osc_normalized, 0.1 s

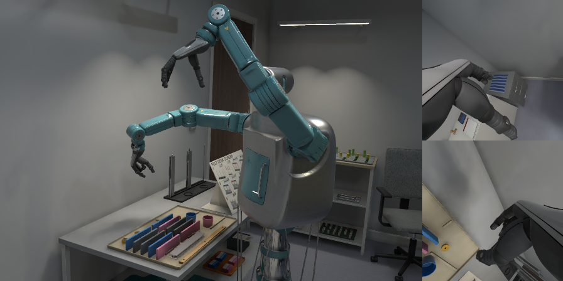R 464 -448 248, -65 8 -76, 52 -68 -51, 33, tips 15 14 124, 15 80 126, 7 44 74. L 478 184 706, 0 0 -100, -100 0 0, 96, tips 15 12 123, 21 -106 124, 4 -106 125. Base. Camera 807 1299 750, -35 -92 -18, -94 35 4

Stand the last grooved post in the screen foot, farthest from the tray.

[0.004, 0.127, -0.043, 0.107, 0.077, 0.266, 0.31, 0.000, 0.000, 0.000, 0.000, 0.000, 0.000, 0.000, 0.000, 0.000, 0.000, 0.000, 0.000, 0.000, 0.000, 0.000, -1.00, 0.000, 0.000, 0.000, 0.000, 0.000, 0.000, 0.000, 0.000, 0.000, 0.000, 0.000, 0.000]
